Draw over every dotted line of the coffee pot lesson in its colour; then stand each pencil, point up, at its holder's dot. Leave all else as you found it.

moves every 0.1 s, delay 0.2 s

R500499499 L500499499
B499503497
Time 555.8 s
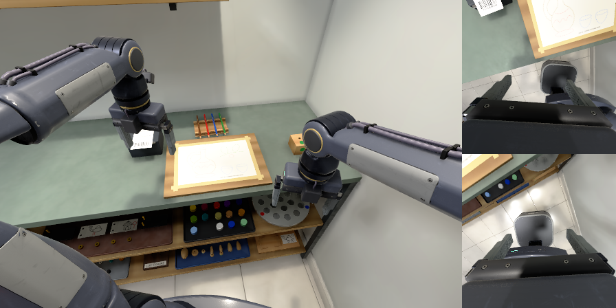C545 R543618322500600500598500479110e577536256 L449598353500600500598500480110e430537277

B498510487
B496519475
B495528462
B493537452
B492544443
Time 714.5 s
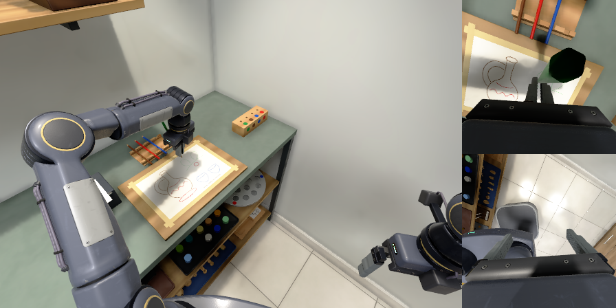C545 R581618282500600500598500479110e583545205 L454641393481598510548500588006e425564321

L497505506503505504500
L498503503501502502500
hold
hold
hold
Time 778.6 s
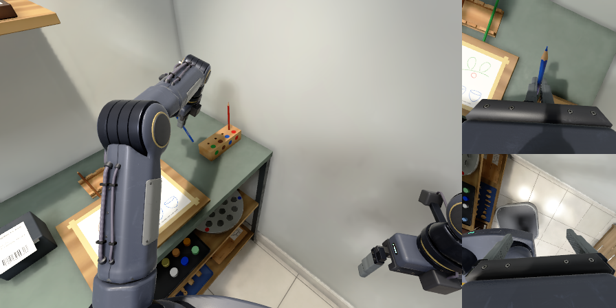C545 R581618282500600500598500479110e583545205 L457619408463591518543500590006e461557322

L527489503511517516500
L528491503513518515500
L527493504513517514500
L527494505515517513500
L525496505515517512500
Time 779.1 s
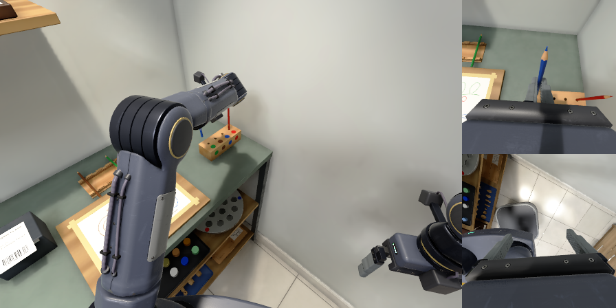C545 R581618282500600500598500479110e583545205 L473613410449570550570500571006e473550312

L525498505516518511500
L523500506517517510500
L522503507518517509500e529506489
L520506507516516508500
L518514509511512505500
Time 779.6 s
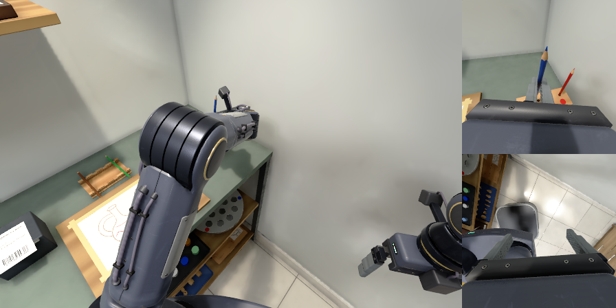C545 R581618282500600500598500479110e583545206 L487613413459539582589500545006e486548303

L515522511506507502500
L507522510
L502516507
L499508503501500500500
hold
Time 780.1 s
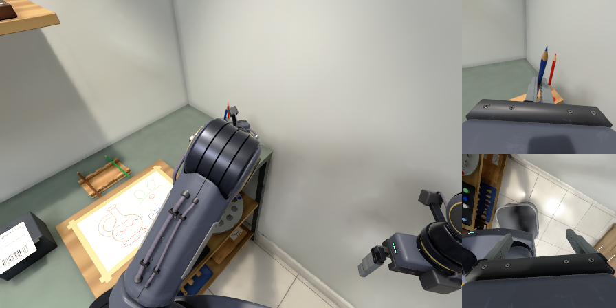C545 R581618282500600500598500479110e582545205 L494622418470525592595500531006e498557305

hold
hold
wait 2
L498499499
L497499499
hold
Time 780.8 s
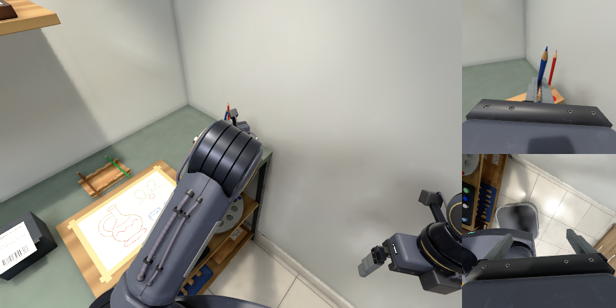C545 R581618282500600500598500479110e582545205 L494624419470524592595500531006e499558307

hold
hold
L499502500
L500504500
L500504500
L499503499
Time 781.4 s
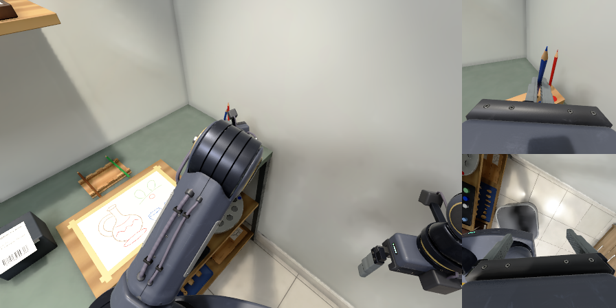C545 R581618282500600500598500479110e582545205 L494624419470524592595500531006e499559307

L500502497
L500501496
L500501496498500499500
L500500497497500499500
L498500501493500498500
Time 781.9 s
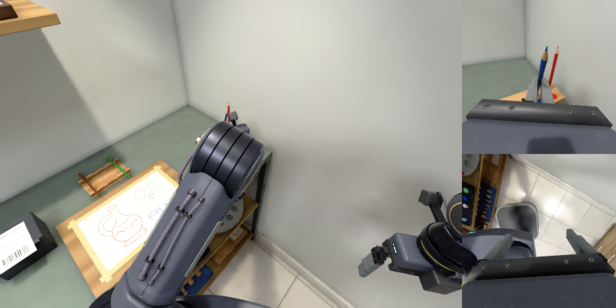C545 R581618282500600500598500479110e582545205 L494626418470524592595500531006e500559307

L497500504489500496500
L496501507486500495500
L496501509484500495500
L496501510485500495500
L495501510486500495500
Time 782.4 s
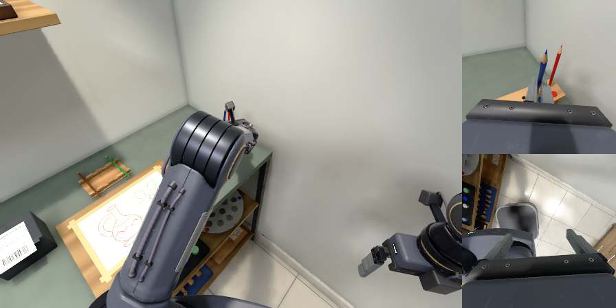C545 R581618282500600500598500479110e582545205 L493627421472543586595500531006e492556309

L497501507491500497500
hold
hold
hold
hold
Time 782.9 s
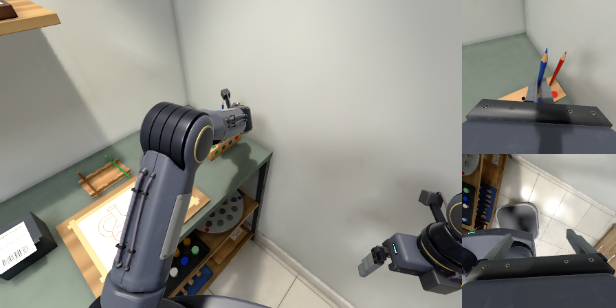C545 R581618282500600500598500479110e583545205 L492627424474558577595500531006e480555316

L499499500
L499500500500501499500
L498504503497500499500
L497510504496500498500
L497515503497500499500
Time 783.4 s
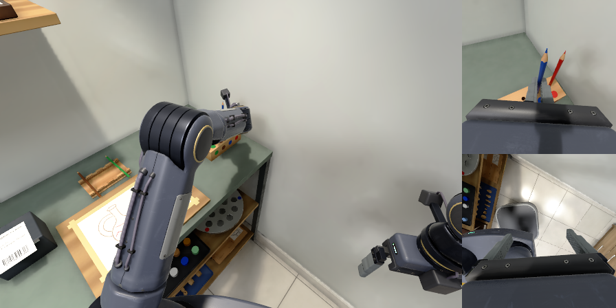C545 R581618282500600500598500479110e582545205 L492628424475559577595500531006e480555316

L499515501
L499512500
L499508499501500500509
L500503499
hold
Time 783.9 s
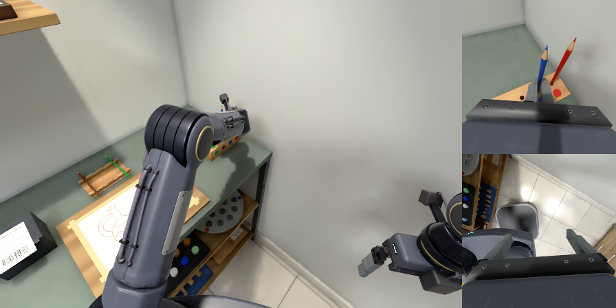C545 R581618282500600500598500479110e582545205 L492635426475562575595500531006e480559320

hold
hold
L499500499
L499500499
hold
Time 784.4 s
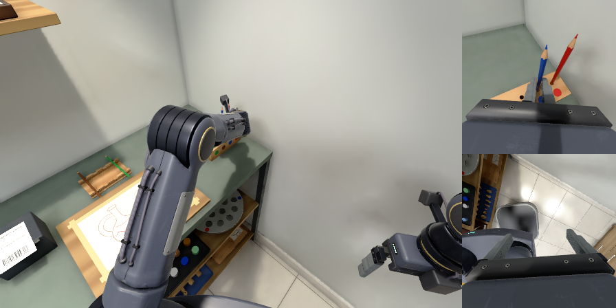C545 R581618282500600500598500479110e583545205 L492635426475561575595500531015e481559320

hold
hold
hold
L500499498
L502498491
